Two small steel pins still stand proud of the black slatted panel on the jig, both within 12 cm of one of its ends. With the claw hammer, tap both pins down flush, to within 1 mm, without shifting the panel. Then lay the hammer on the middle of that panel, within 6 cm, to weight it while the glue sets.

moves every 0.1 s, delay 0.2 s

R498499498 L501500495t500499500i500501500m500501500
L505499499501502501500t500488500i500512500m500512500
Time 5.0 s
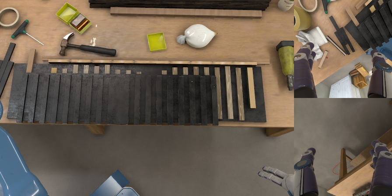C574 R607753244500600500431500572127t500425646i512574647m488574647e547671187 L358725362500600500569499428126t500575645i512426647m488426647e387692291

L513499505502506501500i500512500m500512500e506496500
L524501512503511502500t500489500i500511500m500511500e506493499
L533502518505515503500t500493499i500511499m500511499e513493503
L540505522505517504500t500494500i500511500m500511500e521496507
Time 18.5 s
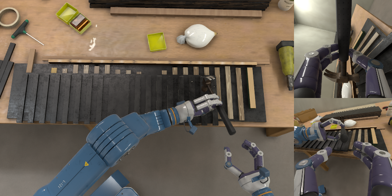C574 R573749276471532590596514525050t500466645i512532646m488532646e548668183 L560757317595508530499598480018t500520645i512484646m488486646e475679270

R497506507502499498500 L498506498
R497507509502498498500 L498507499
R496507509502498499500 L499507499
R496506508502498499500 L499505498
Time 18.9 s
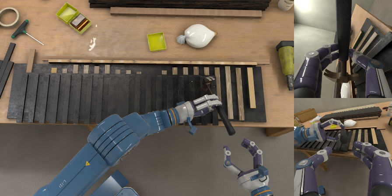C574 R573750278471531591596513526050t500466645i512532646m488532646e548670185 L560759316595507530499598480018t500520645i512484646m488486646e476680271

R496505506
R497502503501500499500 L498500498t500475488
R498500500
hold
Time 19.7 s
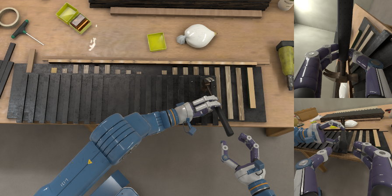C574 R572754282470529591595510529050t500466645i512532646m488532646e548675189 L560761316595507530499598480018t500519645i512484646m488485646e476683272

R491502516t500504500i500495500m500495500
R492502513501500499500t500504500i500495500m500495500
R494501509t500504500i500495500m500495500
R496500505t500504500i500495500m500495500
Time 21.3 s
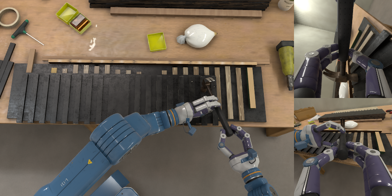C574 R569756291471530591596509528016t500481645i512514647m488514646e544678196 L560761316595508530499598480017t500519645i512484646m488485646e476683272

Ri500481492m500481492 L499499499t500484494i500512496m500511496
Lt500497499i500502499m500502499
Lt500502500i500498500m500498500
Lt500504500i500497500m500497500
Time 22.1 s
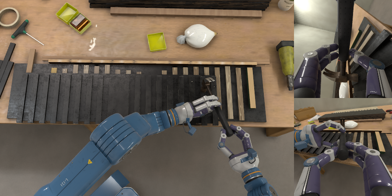C574 R569756291471530591596509528013t500483644i512513646m488513646e544678196 L560761317595507530499598480025t500523645i512481647m488482646e476683272

hold
hold
hold
hold
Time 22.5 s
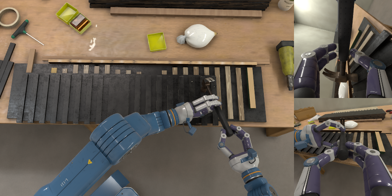C574 R569756291471530591596509528013t500483644i512513646m488513646e544678196 L560761316595508530499598479030t500525645i512477647m488478647e476683272

L499499499500501501500
L499498499498502505500
L499497500496503509500
L499496499495503511500
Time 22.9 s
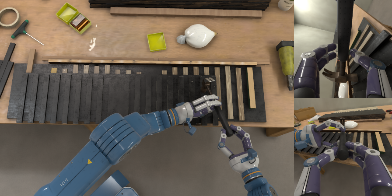C574 R569756291471530591596509528013t500483644i512513646m488513646e544678196 L560762317595509529497598479030t500525645i512477647m488477647e476683272

L498497499495503512500
L499497500495504512500
L499497500496503510500
hold
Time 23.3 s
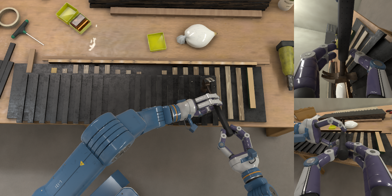C574 R569756291471530591596509528013t500483644i512513646m488513646e544678196 L560761317594526524481594473030t500525645i512477647m488477647e472677271

hold
L499499498
hold
hold
hold
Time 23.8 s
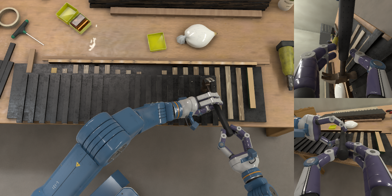C574 R569756291471530591596509528013t500483644i512513646m488513646e544678196 L560761317592533521474592471030t500525645i512477647m488477647e470674270

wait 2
Lt500495500i500505500m500505500
hold
Li500505500m500505500
L499499498t500501500i500505500m500505500
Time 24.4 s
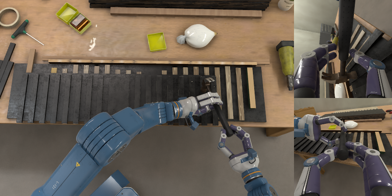C574 R569756291471530591596509528013t500483644i512513646m488513646e544678196 L560761317592533521474592471026t500522645i512479647m488479647e470674270

Li500505500m500505500
Li500505500m500505500
Lt500497499i500502499m500502499
Lt500487496i500509497m500508497
Lt500478491i500515493m500515493
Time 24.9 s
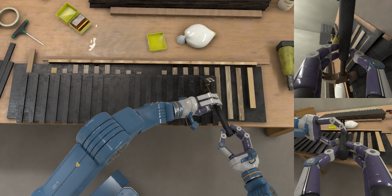C574 R569756291471530591596509528013t500483644i512513646m488513646e544678196 L560761317592533521474592471022t500523646i512484647m488484647e470674270

Lt500475489i500519492m500519492
Li500519491
Li500519492m500519492
hold
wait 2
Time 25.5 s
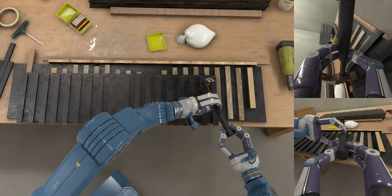C574 R569756291471530591596509528013t500483644i512513646m488513646e544678196 L560761317592533521474592471017t500520645i512485646m488486646e470674270

hold
R498493499 L498493498
R500487499 L500486499501500500500
R505477501502500500500 L506474501503500499500
R511471502505500499500 L512465502505500498500
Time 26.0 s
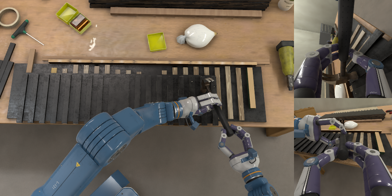C574 R570755291471530591596509528013t500483644i512513646m488513646e544677196 L560761317592533521474592471017t500520645i512485646m488486646e470673270

R516467503506500498500 L516459503506501498500
R517468503507500499500 L518459504507500498500
R514472504506500499500 L515464504506500498500
R509480502504500499500 L510475502505500499500
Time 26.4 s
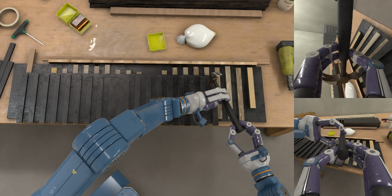C574 R575743293472524593596505528013t500483644i512513646m488513646e544675193 L566747319593530523475594477017t500520645i512485646m488487646e469669266

R504488501 L505484500
hold
R498499498
hold
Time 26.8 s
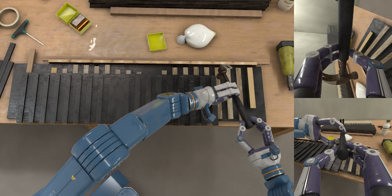C574 R580736294472520594596503528013t500483644i512513646m488513646e546674191 L571739320593528525476596482017t500520645i512486646m488487646e470666262

R498511497501500500500 L498509497
R498567491 L499565491501501499500
R498607487501501500500 L500606487
R500534496 L501535496500501501500
R500425508 L501423507501501500500t500475488m500516493
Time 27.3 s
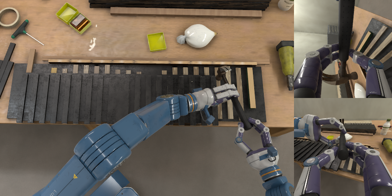C574 R579745293472519594596502529013t500483644i512513646m488513646e549679193 L570747319593526525477596483017t500520645i512486646m488486646e473671264

R493399506 L493400504
R488458496 L489456495
R498560492 L498561491
R507615494 L508615493
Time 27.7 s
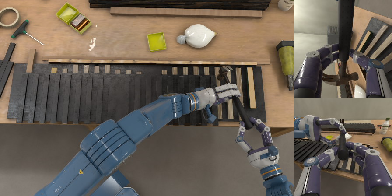C574 R580738294473519594596502528013t500483644i512513646m488513646e547675191 L571740320594526524477596484016t500520645i512486646m488487646e470667263

R508541504 L508542502
R503427512 L504425511
R490398503 L491399502
R482450489 L483448489
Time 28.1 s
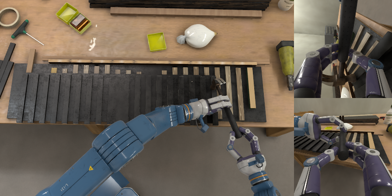C574 R579764291472520594596503528013t500483644i512513646m488513646e553689195 L571765317593527524477596484015t500518644i512486646m488486646e478681268

R494553488 L494554486
R507614494 L508615493
R512543508 L512546506
R509435518 L509433517
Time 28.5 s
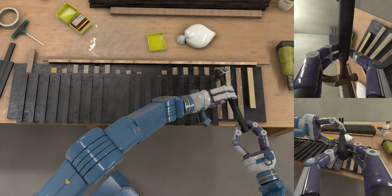C574 R576742290473518594596500528013t500483644i512513646m488513646e549680193 L567744317594525524478597485015t500519644i512486646m488487646e473672265

R497407510i500480491 L498405510
R482442489 L483440489
R484474485 L485474485
L498496496
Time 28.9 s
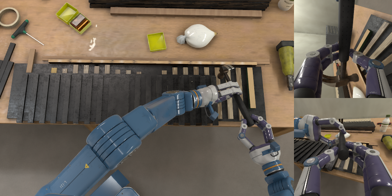C574 R583742298472520594596504528013t500483644i512513646m488513646e548677192 L574744324593528523476595482015t500520644i512487646m488488645e471669264

hold
hold
R489507495499501500500 L491508495498501499500
R477513488497501499500 L480516487496501499500
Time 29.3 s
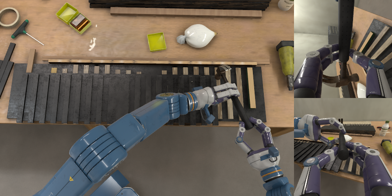C574 R579736293473519594596502528013t500483644i512513646m488513646e547675191 L570738320593527524477596484015t500520644i512487646m488488645e470667263

R473526489494502499500 L476532488494502500500
R476535494492502500500 L479541494493502500500
R483534497493502500500 L484540496494502500500
R488524497 L489527496496501500500
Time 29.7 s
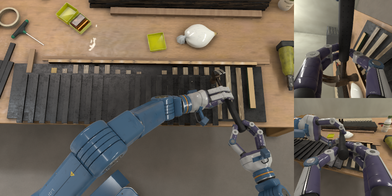C574 R574743292474523594597503526013t500483644i512513646m488513646e544674193 L566746318594528521477595479015t500520644i512487646m488488645e469669266

R492514495499500500500 L493515495
R495509496 L497508495
R498506498 L499504497
hold
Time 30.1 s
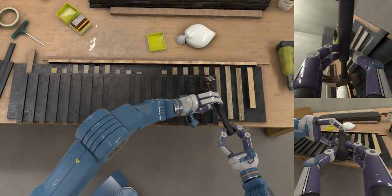C574 R569754292476529593597505524013t500483644i512513646m488513646e541676196 L561760318594529518476593473015t500520644i512487646m488488645e470675272

hold
hold
L498499498t500481493i500513495m500511496
Lt500493498i500505499m500504499
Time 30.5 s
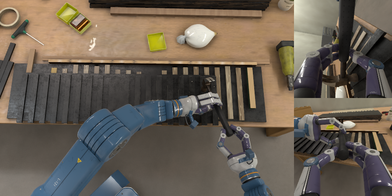C574 R569756291476529592597505524013t500483644i512513646m488513646e542677197 L562762318594529518476593473015t500520644i512487646m488488645e470676273

Lt500501500i500499500m500499500
Lt500503500i500497500m500497500
Lt500503500i500497500m500497500
hold
Li500499500
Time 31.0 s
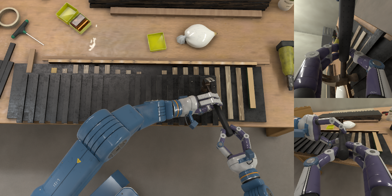C574 R569756291476529592597505524013t500483644i512513646m488513646e542677197 L561761317594529518476593473020t500522645i512485646m488486646e470676273

Lt500499500i500495500m500495500
Lm500494500
hold
Lt500500501m500497501
L498499498500499500500i500498501
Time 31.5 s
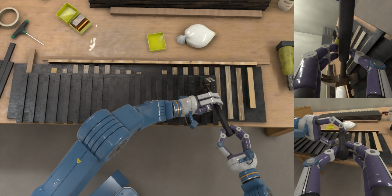C574 R569756291476529592597505524013t500483644i512513646m488513646e542677197 L561762317594529518476593473025t500523645i512480646m488481646e470676273

L496498497501498500500
L495498497501497500500i500499500
L496498497501497500500
hold
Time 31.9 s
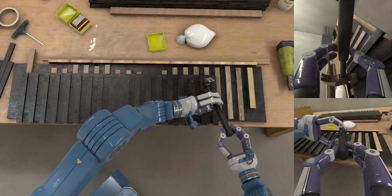C574 R569756291476529592597505524013t500483644i512513646m488513646e542677197 L561762317594529519476593473028t500523646i512478647m488478647e470676272

L498498498500499500500
hold
Rt500521490i500480490m500481491 L499499499
Lt500494500i500504501m500506500
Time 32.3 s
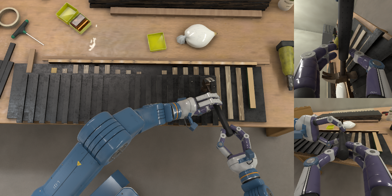C574 R569756291476529592597505524013t500483644i512513646m488513646e542677197 L560761317593529522477594473028t500523646i512478646m488478647e471675271

hold
L498499498t500497500i500505500m500506500
Lt500500499i500506499m500506499
Li500506499m500501499
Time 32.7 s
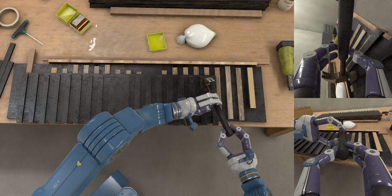C574 R569756291476529592597505524013t500483644i512513646m488513646e542677197 L560761317593529522477594473025t500521646i512479647m488480647e471675271

Lt500492498i500504499m500504499
Lt500481493i500509496m500510496
Lt500473488i500516493m500518493
R498497499 L498497498t500473487i500519492m500520492
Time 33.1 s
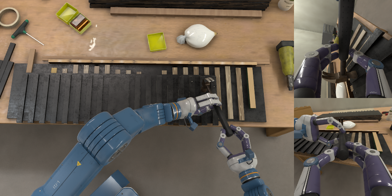C574 R569756291476529592597505524013t500483644i512513646m488513646e542677197 L560761317593529523477594473021t500522646i512483647m488483647e471675271

R499493499 L499492498
R501487499501500500500 L501485499501500499500i500519492m500520492
R508479502502500500500 L509474502503500499500m500519492
R517472504504500500500 L518465505504500500500
